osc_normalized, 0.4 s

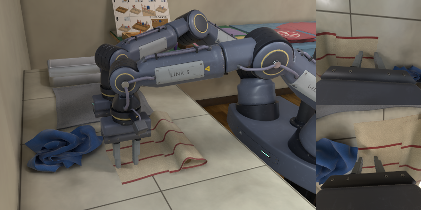R 644 -53 26, -1 0 -100, -100 2 1, 34. L 649 79 27, 0 0 -100, 100 -1 0, 34. Base. Camera 811 660 480, -34 -83 -44, -93 37 3

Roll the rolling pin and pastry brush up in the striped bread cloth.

[-0.004, 0.000, -0.016, 0.000, 0.000, 0.000, 0.38, -0.003, 0.000, -0.016, 0.000, 0.000, 0.000, 0.38, 0.000, 0.000, 0.000]
